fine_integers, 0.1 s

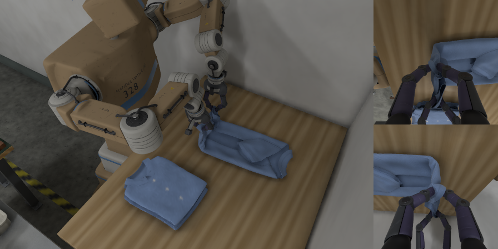R 371 -22 906, 4 34 -94, -100 9 -1, 1, tips 0 -8 145, 0 9 147. L 380 90 907, 2 1 -100, 100 -9 1, 0, tips 0 8 145, 0 -8 146. Base. Camera 622 -723 1744, -28 61 -74, 92 39 -2
37057,-2243,90574,-19338,21038,3294,91,0,-848,14467,0,903,14654,37992,9026,90719,23167,21160,265,22,0,840,14463,0,-842,14603,0,0,0

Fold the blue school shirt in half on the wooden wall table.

38872,-2282,92442,-19327,20999,3201,0,0,1411,13163,0,-2682,12269,39810,8943,92494,22999,21010,77,0,0,-1339,13176,0,2721,12315,25,-6,6
